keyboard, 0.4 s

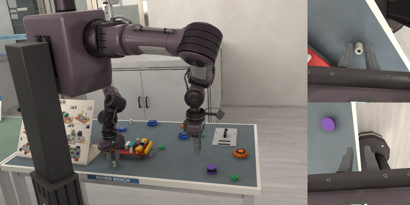R 115 531 984, 0 100 0, -28 0 -96, 22. L -237 658 1167, 0 100 0, -86 0 -51, 24. Base. Camera 1482, -3 32 95, 100 9 0

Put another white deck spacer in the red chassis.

L> d1 r13 w2 x24
